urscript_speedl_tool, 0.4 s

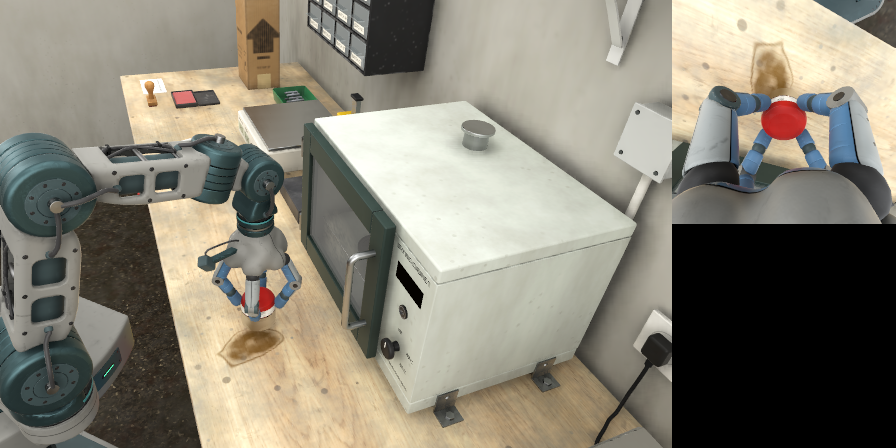R -99 682 698, 0 100 -1, 1 1 100, 54, tips 0 -36 156, 36 0 157, 0 37 157, -37 0 157. Camera 1657, 4 59 81, 100 -6 0

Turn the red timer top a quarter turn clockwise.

speedl(in_tool([-0.001, 0.002, 0.000, 0.00, 0.00, 0.00]), a=5)
rq_move(193)
set_thumb([0.000, 0.000, 0.000])
set_index([0.000, 0.000, 0.000])
set_middle([0.000, 0.000, 0.000])
set_ring([0.000, 0.000, 0.000])
